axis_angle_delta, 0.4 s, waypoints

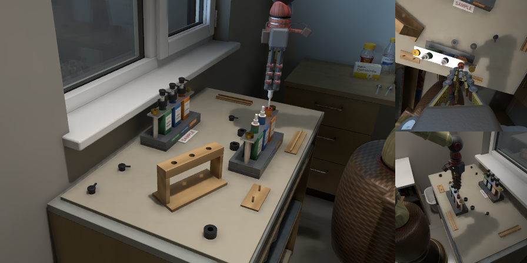R 441 149 244, 0 -1 -100, 67 -74 0, 11. Base. Camera -242 1075 655, 66 -59 -47, -66 -75 3

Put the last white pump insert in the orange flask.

position: -0.1 0.0 -4.0; rotation: 0.54 0.84 0.07 0.3; gripper: 0.7
base: 0.0 0.0 0.0
